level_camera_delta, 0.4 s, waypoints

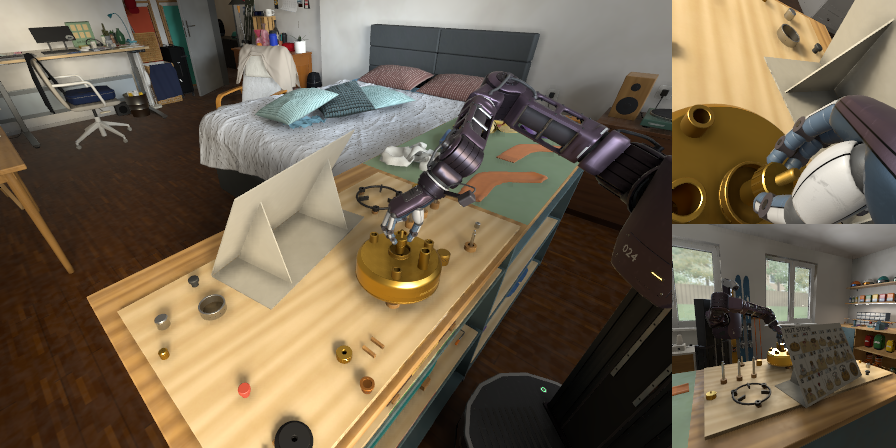R 138 433 562, 1 100 0, -100 1 -5, 19, tips 14 24 104, 20 56 105, 5 56 105, -8 35 48, -18 35 43. Base. Camera 573, -1 58 82, 100 1 0

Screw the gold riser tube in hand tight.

R499500500500577501485t501521492i498488496m499489495r499501499l500501499 B500500500
